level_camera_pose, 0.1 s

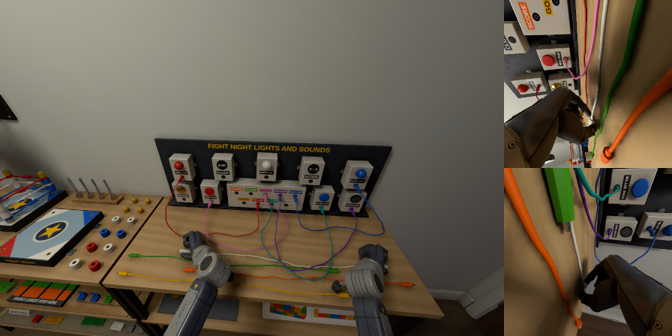R 445 614 339, 81 59 1, 5 -8 100, 7, tips 14 31 124, 15 63 125, 7 43 74, -10 40 66, -21 39 60. L -246 614 396, -80 59 12, -9 8 -99, 8, tips 14 -30 124, 15 -63 125, 6 -43 74, -10 -40 66, -21 -39 60. Base. Camera 626, 0 54 84, 100 0 0
R611654335581559501505492600007t500500500i500500500m500500500r500500500l500500500 L439654349420559512491508401008t500500500i500500500m500500500r500500500l500500500 B500500500

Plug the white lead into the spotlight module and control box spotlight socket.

R611654335580559501505492600008t501500500m500501500 L438654349421560512491508401008t501501500i499500500
